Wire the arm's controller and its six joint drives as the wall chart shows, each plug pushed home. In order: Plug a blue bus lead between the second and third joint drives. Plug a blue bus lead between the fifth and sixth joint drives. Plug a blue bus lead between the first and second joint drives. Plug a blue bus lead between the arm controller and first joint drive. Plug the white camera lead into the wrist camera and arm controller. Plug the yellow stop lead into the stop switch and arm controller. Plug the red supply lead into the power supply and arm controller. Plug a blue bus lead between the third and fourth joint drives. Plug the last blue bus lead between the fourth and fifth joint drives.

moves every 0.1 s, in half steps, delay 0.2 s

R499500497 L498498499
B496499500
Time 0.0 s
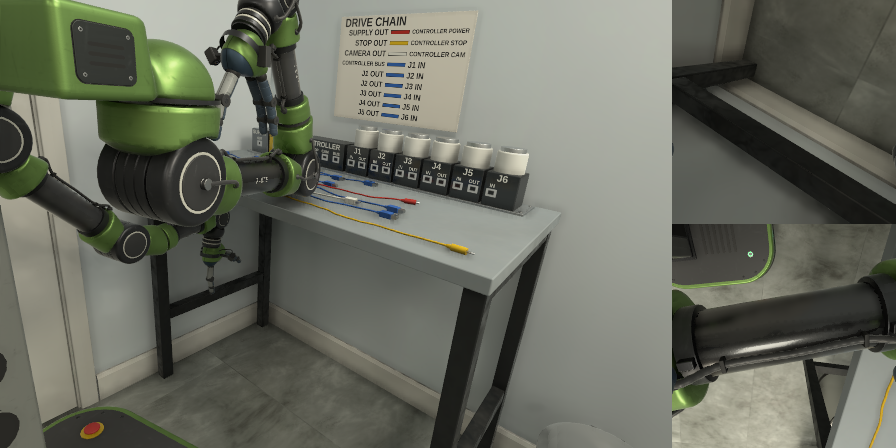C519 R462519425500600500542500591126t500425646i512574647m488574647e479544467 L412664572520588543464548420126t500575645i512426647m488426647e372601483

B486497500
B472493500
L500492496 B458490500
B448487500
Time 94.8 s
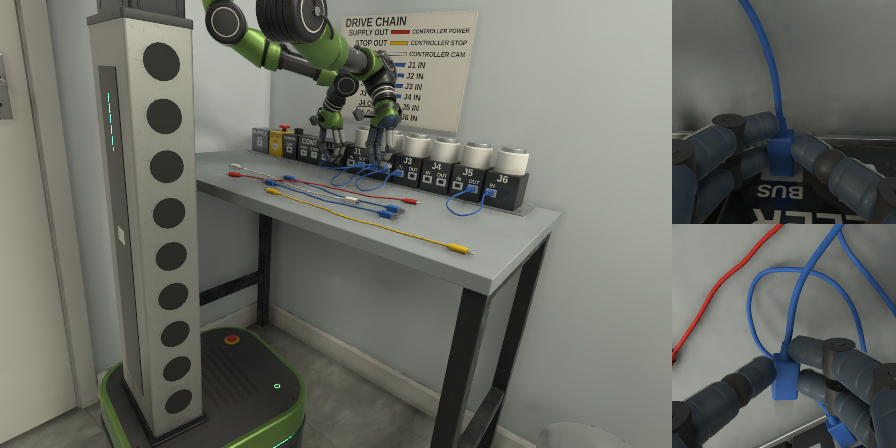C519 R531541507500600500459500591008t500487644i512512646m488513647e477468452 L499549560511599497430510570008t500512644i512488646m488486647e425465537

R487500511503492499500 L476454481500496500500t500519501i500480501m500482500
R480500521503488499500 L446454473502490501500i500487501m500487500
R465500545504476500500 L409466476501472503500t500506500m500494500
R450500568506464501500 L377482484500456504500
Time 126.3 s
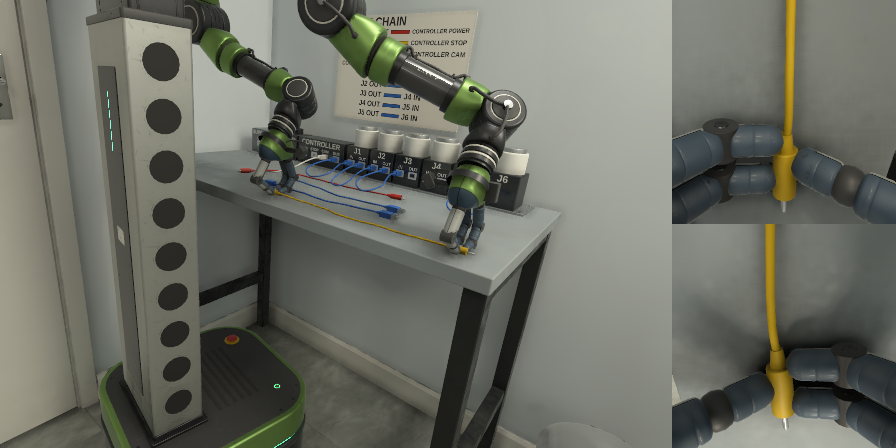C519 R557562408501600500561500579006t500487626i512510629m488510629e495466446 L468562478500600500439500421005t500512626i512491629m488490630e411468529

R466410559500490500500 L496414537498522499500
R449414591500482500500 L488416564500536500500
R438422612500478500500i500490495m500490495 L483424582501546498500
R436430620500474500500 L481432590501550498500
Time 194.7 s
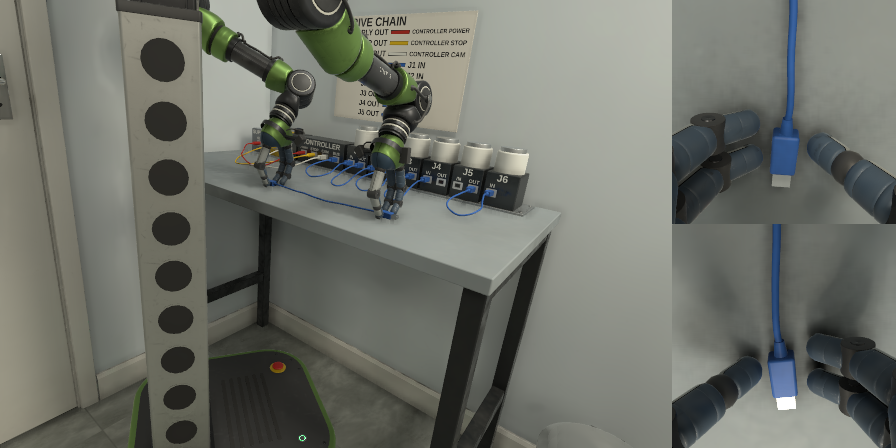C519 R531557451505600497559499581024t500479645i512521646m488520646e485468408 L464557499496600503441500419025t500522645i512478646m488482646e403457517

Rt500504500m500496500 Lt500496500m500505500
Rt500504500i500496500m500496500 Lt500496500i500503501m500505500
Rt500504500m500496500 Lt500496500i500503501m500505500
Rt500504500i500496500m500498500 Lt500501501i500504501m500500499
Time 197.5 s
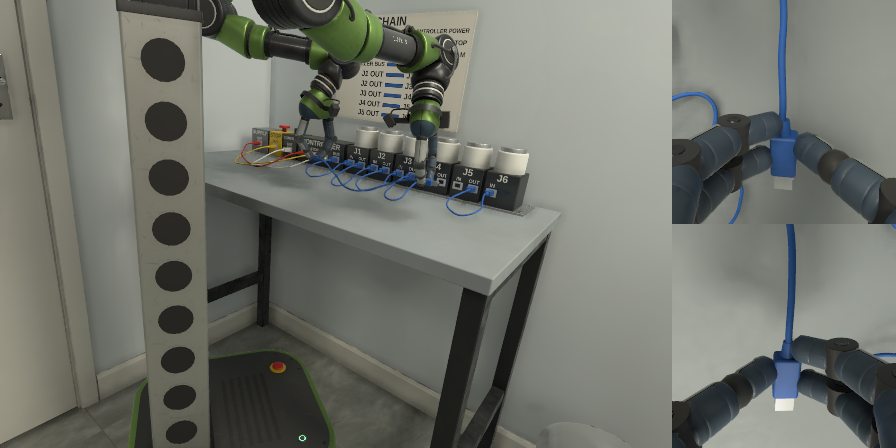C519 R552538452512599507530489595009t500488644i512513646m488514646e487468410 L495538498508600504410509458008t500514644i512490646m488487646e424465518

R596506499488460509500 L629506497508564481500
R598508498494458506500 L634508495509566487500
R598508498498458504500 L634508495511566492500
R597508498499458502500 L634506495513566500500
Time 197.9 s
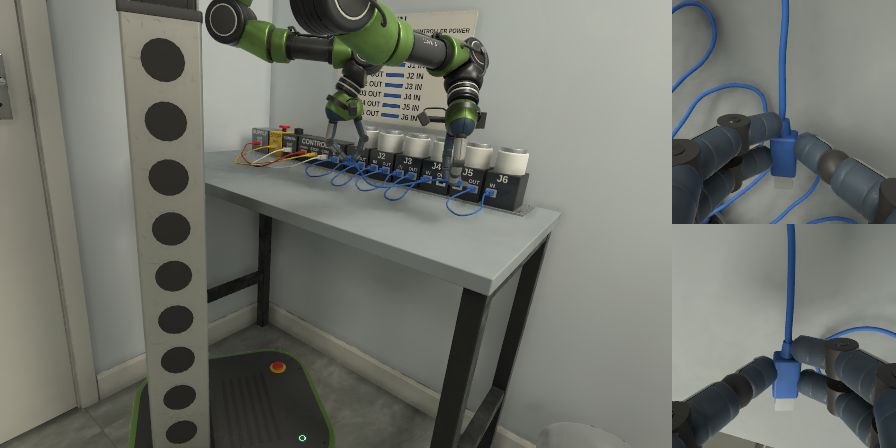C519 R568538452503600501508499600009t500488644i512513646m488514646e500467420 L517538498522597501403522494008t500514644i512490646m488487646e440468515

R594506498499460502500 L632506496514564508500
R589506500500462500500 L627508496513562518500
R586506501500464500500 L622510497512560525500
R584508500500464500500 L624518498509560521500
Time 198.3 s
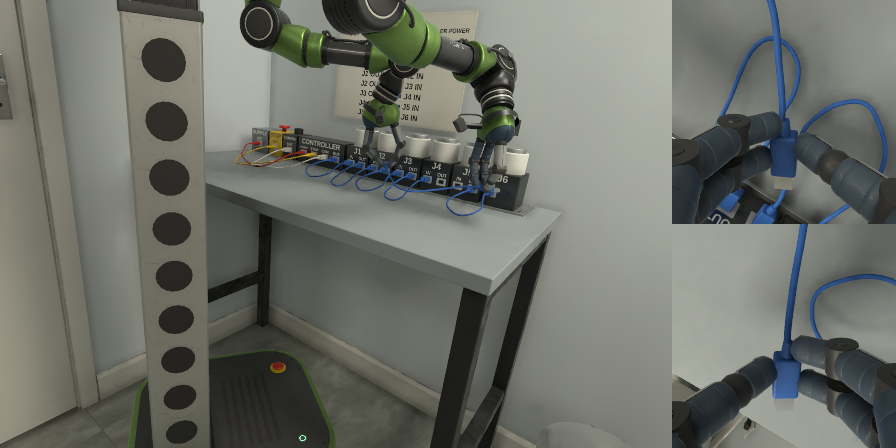C519 R584540452500600500484500599009t500488644i512513646m488514646e511464425 L540540497521598499408521532008t500514644i512490646m488487646e465467510

R582508499500464500500 L622526502505558512500
R562506499498472499500 L593540509503544504500
R534502500 L556546514500524500500
L520536513
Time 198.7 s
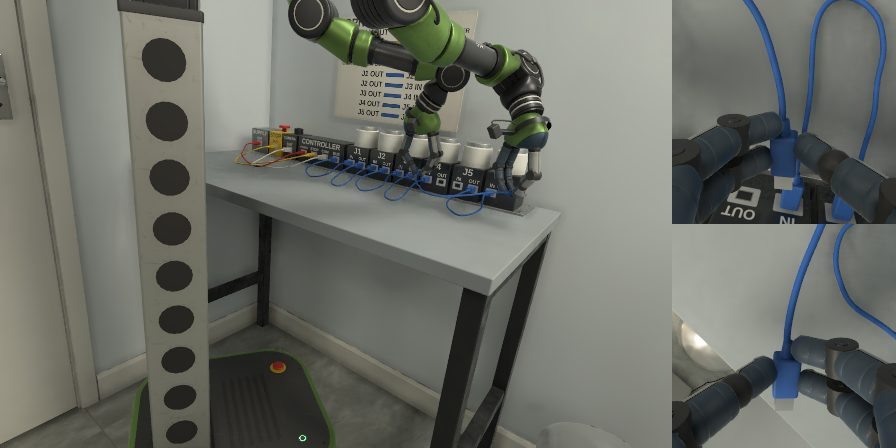C519 R599541452499600500463499593009t500488644i512513646m488514646e521460429 L561544497510599498423509563008t500514644i512491646m488487646e491457504

R499496502501498498500t500508497i500494498m500491497 L504518509
hold
hold
hold
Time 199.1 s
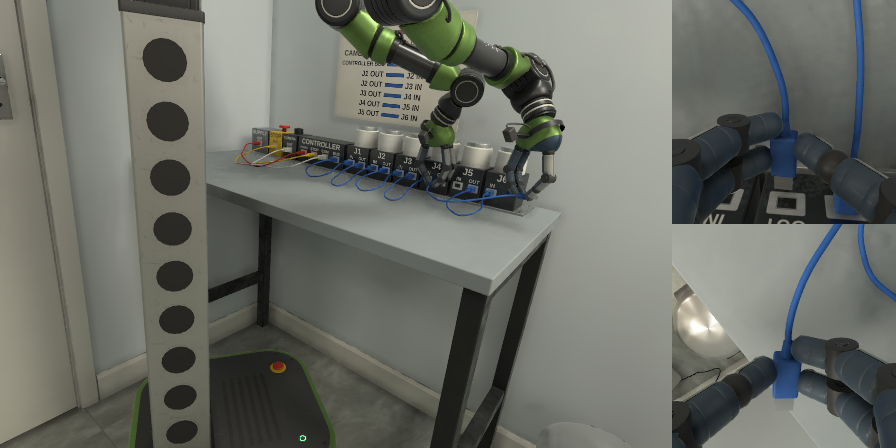C519 R602542452499600500459500591009t500487644i512513646m488514646e522460429 L566549499510600497427509568008t500514644i512491646m488487646e497454504

hold
L503498506
L507498513498500499500
L509498516
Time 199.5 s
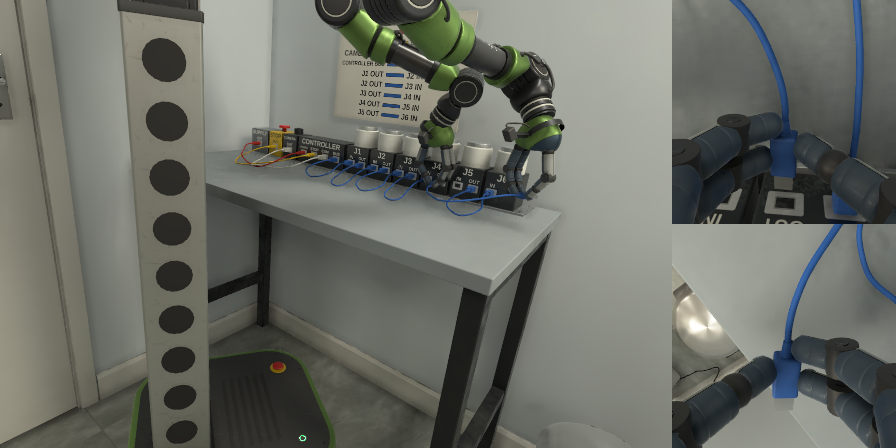C519 R602542452500600500459500591009t500487644i512513646m488514646e522460429 L566549499510599497427509568008t500514644i512491646m488487646e498453504

R496498500 L508498515
L507498513
L505498512
L505498512
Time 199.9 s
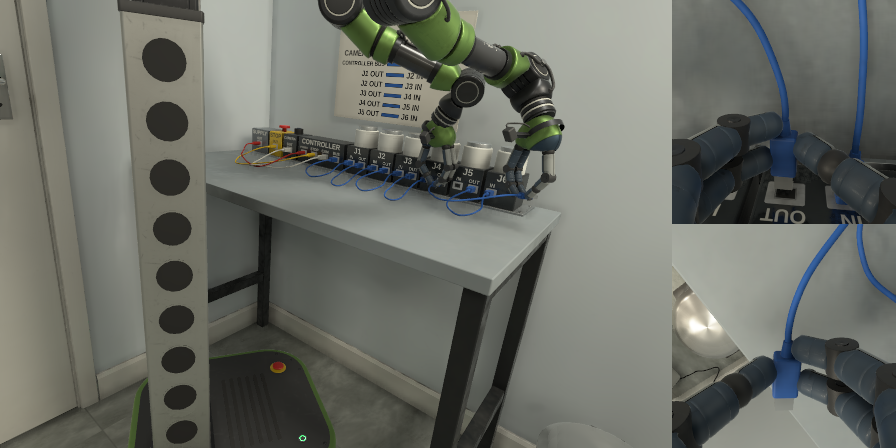C519 R602542452500600500459500591009t500487644i512513646m488514646e522460429 L568549501510599497427510568008t500514644i512491646m488487646e499452505

L506498510
hold
hold
L502498505
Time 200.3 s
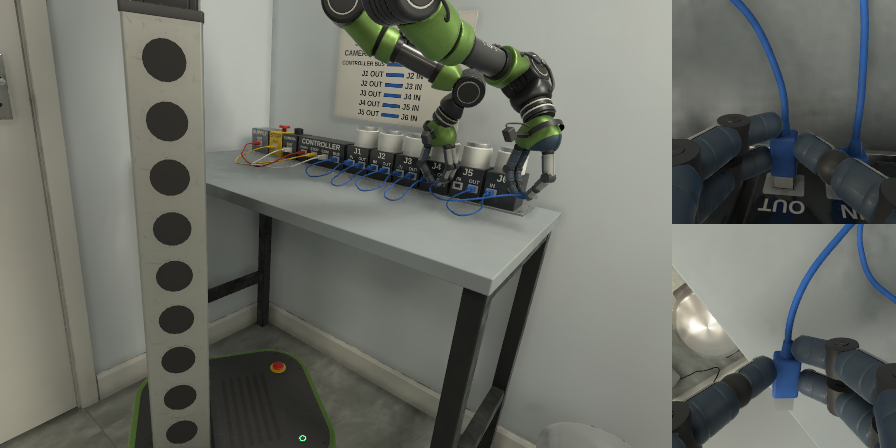C519 R602542451500600500459500591009t500487644i512513646m488514646e522460429 L569549503510599497427510568008t500514644i512490646m488487646e501451505

hold
hold
L503498506
L504496509
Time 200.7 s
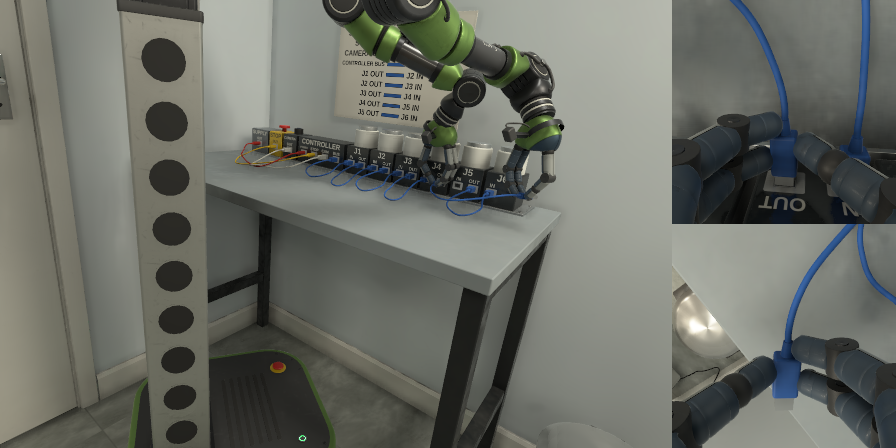C519 R602542452500600500459500591009t500487644i512513646m488514646e522460429 L569549503510599497427510568008t500514644i512490646m488487646e501451505

L507496513
L510496515
L511498517
L513496518
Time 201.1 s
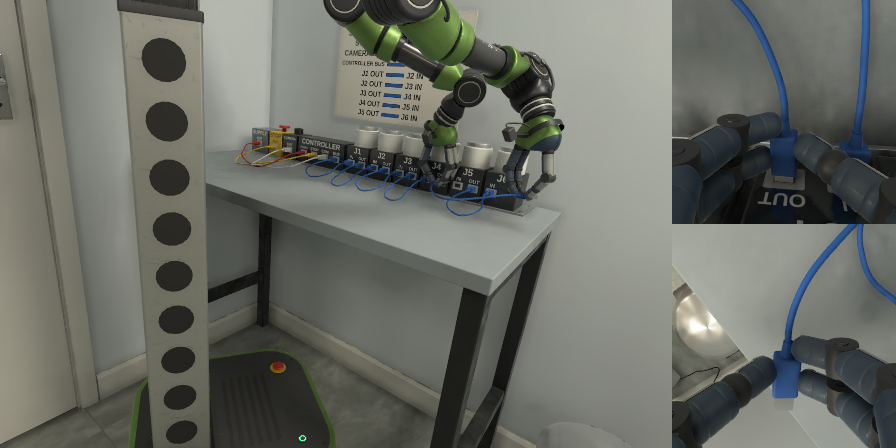C519 R602541451500600500459500591009t500487644i512513646m488514646e522460429 L570549504510599496427510568008t500514644i512490646m488487646e502451505

L514496521
L513496518
L513496518
L512496516
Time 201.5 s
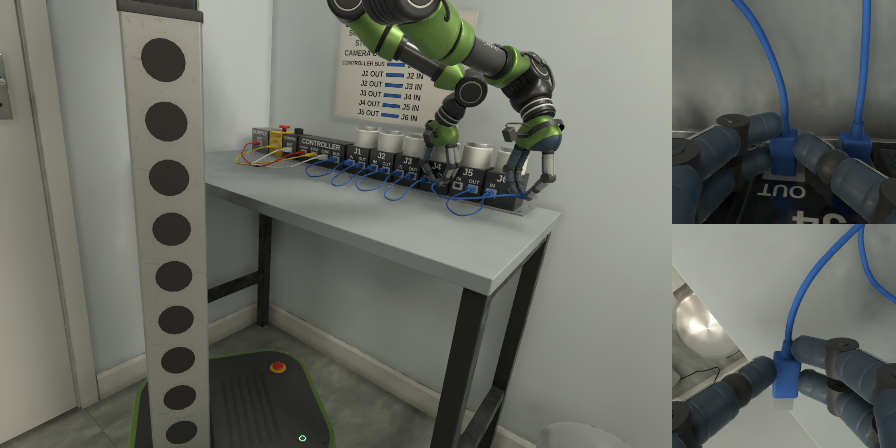C519 R602542451500600500459500591009t500487644i512513646m488514646e522460429 L570549505509599496427509568008t500514644i512490646m488487646e504450506

L508498511
L503498506
L500498500
L496500498
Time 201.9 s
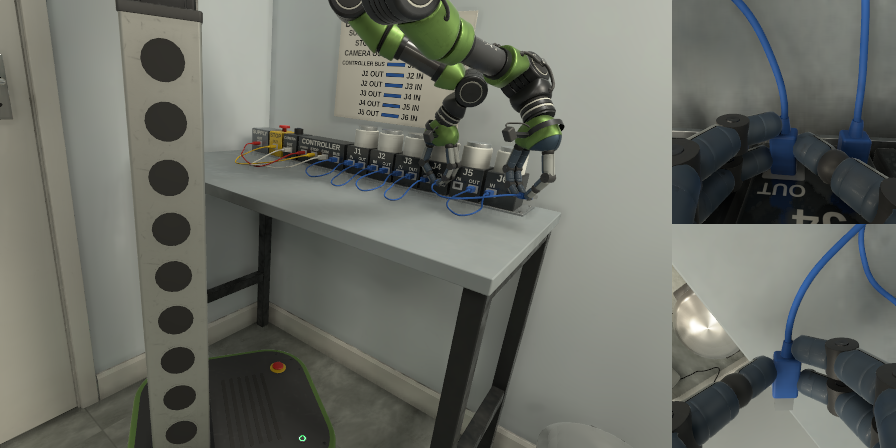C519 R602541451500600500459500591009t500487644i512513646m488514646e522460429 L570549505509599496427509568008t500514644i512490646m488487646e504450506

L496500498
hold
hold
R497498501 L498494499
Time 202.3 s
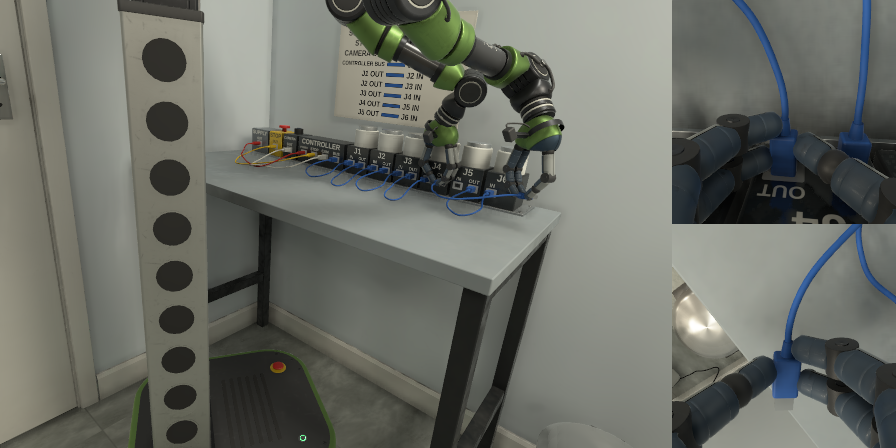C519 R602542452500600500459500591009t500487644i512513646m488514646e522460429 L570549505510599496427510568008t500514644i512490646m488487646e502451506

R496498503 L501490498t500494497i500503498m500505497
R494498506500498500500 L500478496t500508500i500489500m500492499
R491498509500496500500 L496466491t500517501i500480500m500483500
R485498515501492498500 L477454483500496500500t500518501i500478501m500481501
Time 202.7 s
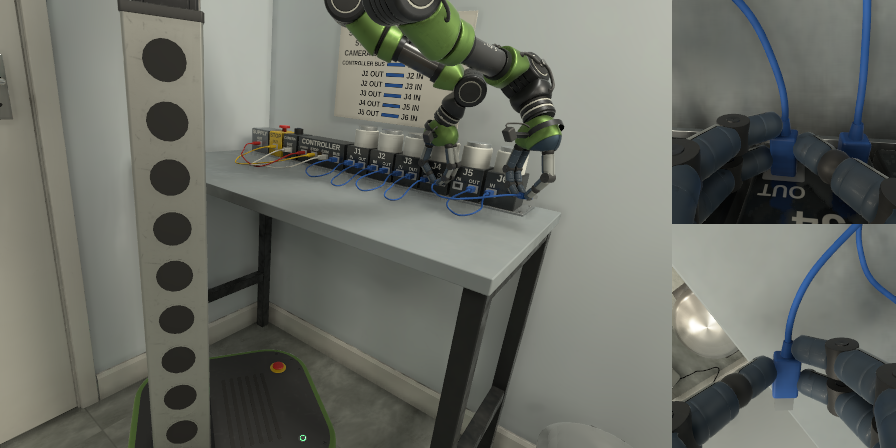C519 R602542452500600500459500591009t500487644i512513646m488514646e522460429 L570549504510599497427510568009t500515644i512490646m488487646e501451506

R478498524503488499500 L445454480502490501500i500485501m500487501
R461500547504476500500 L407466486500474500500t500505500i500494500
R443500572507464499500 L376482502499458497500t500501500i500498500
R431500590509454500500 L357496512494448490500
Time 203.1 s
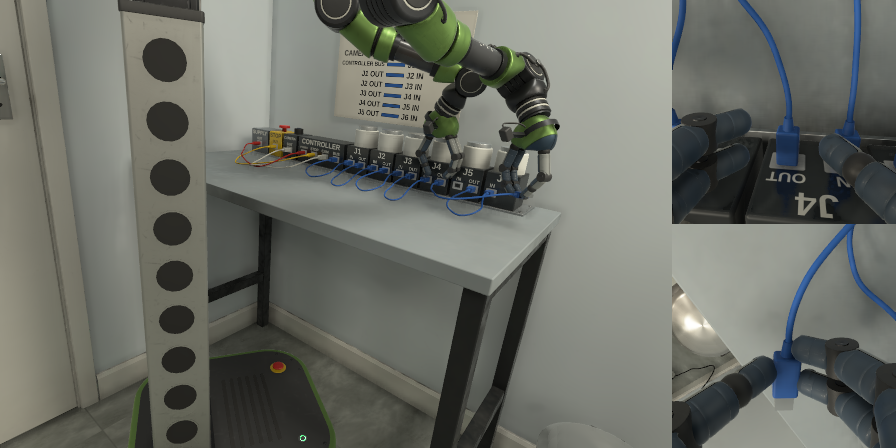C519 R600542455500600501454499589009t500487644i512513646m488514646e519461429 L566542502510599498425509565045t500532645i512470646m488470646e490458506

R425500598509452500500 L352500518492444482500
R424500600510450503500 L346502520489442483500
R423502601510450503500 L346502520489440487500
R427508602510450503500t500510496i500493497m500490496 L346502520488440493500
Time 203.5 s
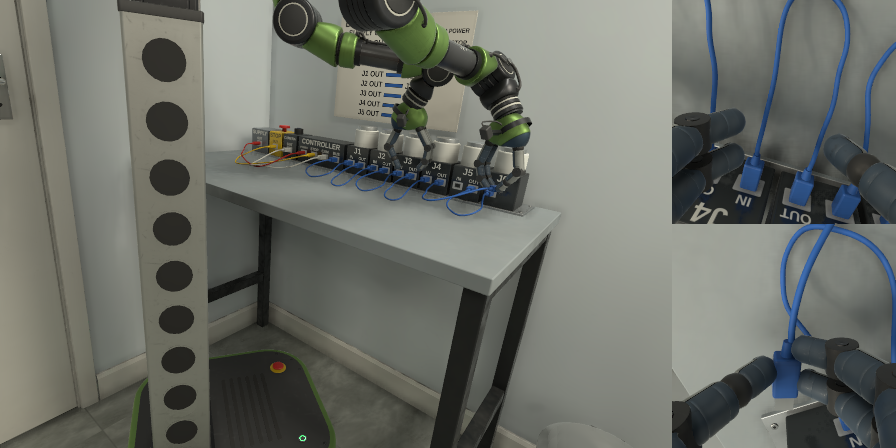C519 R589542470499600505433496574009t500487644i512513646m488514646e510464429 L544540503518598499410517541046t500532645i512469646m488469646e462467511

R434516596510452503500t500512495i500491497m500488496 L353502516488442501500
R459530576507466504500t500510496i500493497m500490496 L383500514491454504500
R482540550t500512495i500491497m500488496 L421500507493470505500
R500534525t500513494i500490496m500487495 L460500503496484503500
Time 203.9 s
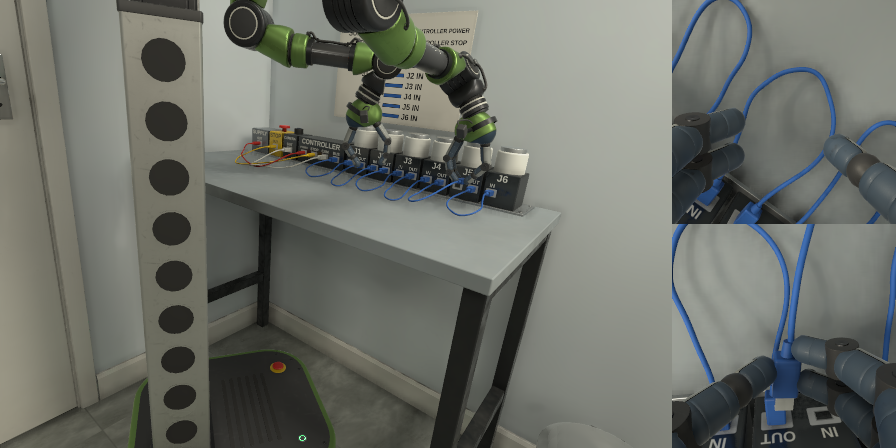C519 R577544487495599509415491552009t500487644i512513646m488514647e507464431 L518541506522598499403522507046t500532645i512469646m488469646e437467515

R502520508502498501500
hold
Rt500509497i500494498m500491497
hold
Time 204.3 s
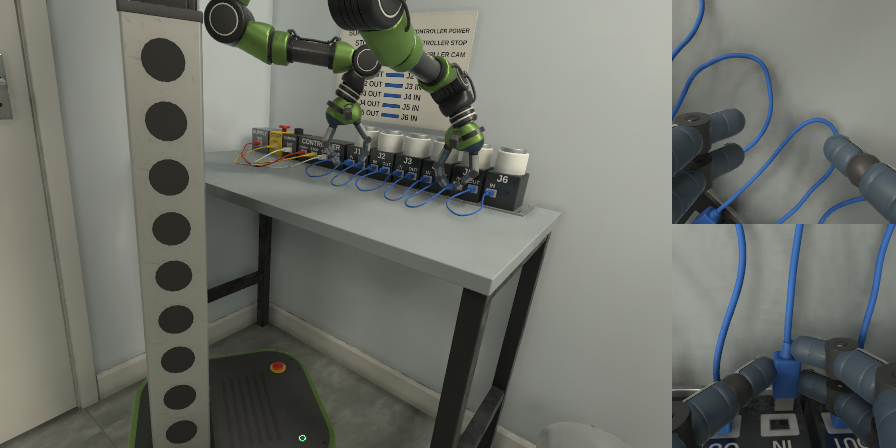C519 R576549492493599510413489547009t500488644i512513646m488514647e509462435 L511541507521598499402521496046t500532645i512469646m488469646e432467515

hold
hold
R505500507499502497500
R511500513
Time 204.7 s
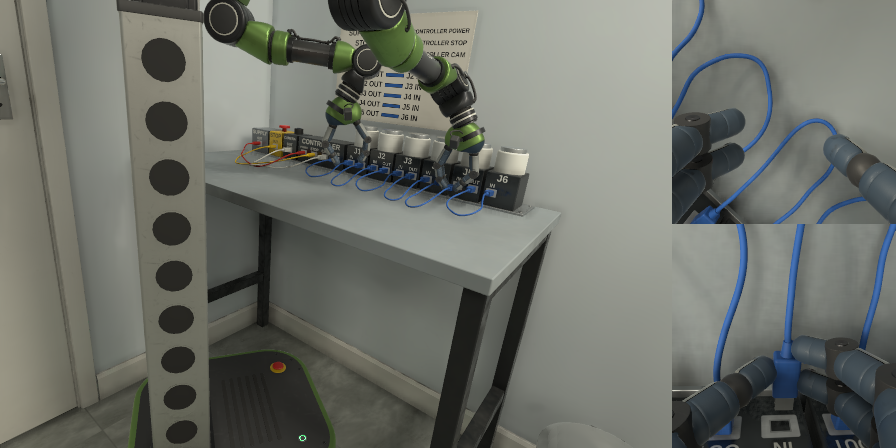C519 R576549491493599510413489547009t500487644i512513646m488514647e509463434 L511541507521598499402521496046t500532645i512469646m488469646e432467515

R514498517
R512498516
R510498515
R508498511
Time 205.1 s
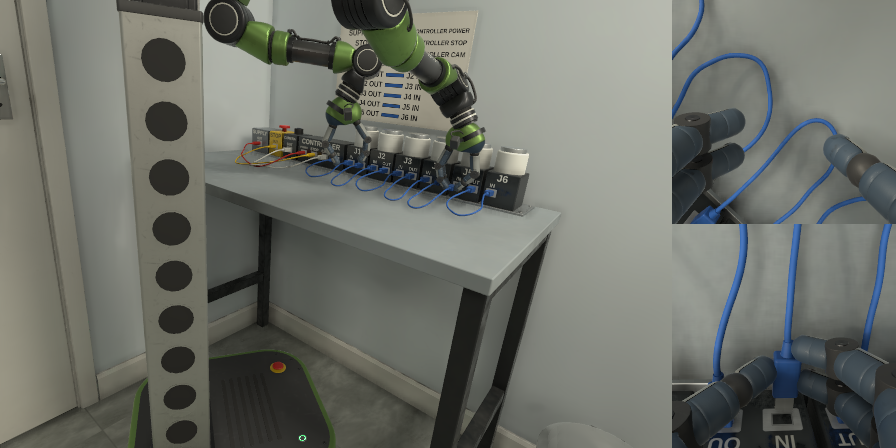C519 R578549494494599510413490548009t500487644i512513646m488514647e512461437 L511541507521598499402520496046t500532645i512469646m488469646e432467515

R506498510
R507498508
R505498507t500511496i500492497m500489496
Rt500512494i500491496m500488495
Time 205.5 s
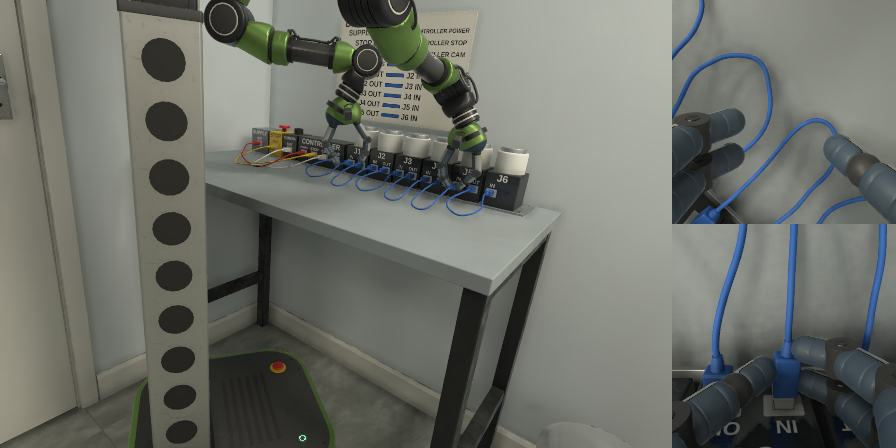C519 R579549495494599509413491548009t500487644i512513646m488514647e513460439 L511541507521598499402521496046t500532645i512469646m488469646e432467515

Rt500514494i500489496m500486495
hold
hold
R503496506
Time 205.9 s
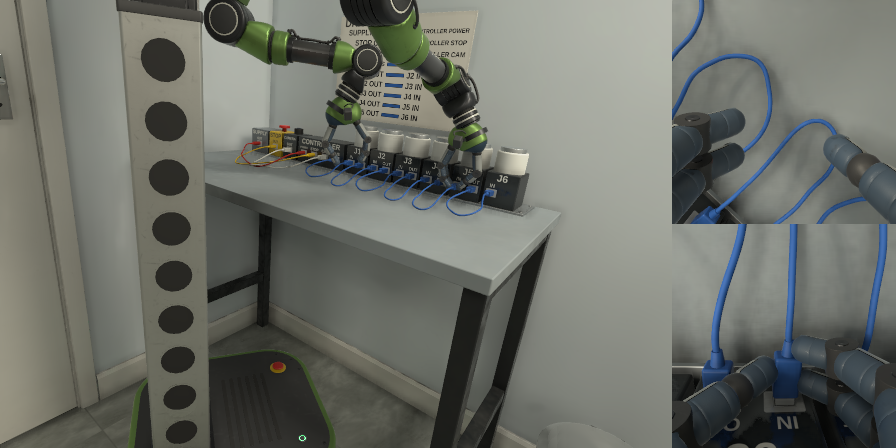C519 R580549496494599509413490548008t500488644i512513646m488514647e514460440 L511541507521598499402520497046t500532645i512469646m488469646e432467515

R507496508
R509496512
R510496515501500498500
R513496518
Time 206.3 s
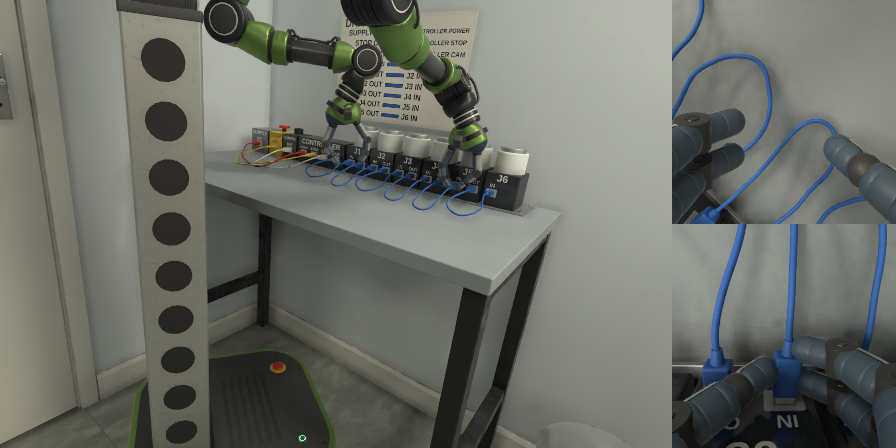C519 R580549496494599509413490548008t500488644i512513646m488514647e515459441 L511541507521598499402521497046t500532645i512469646m488469646e432467515

R515496519 L499500502
R517494523
R517494523
hold
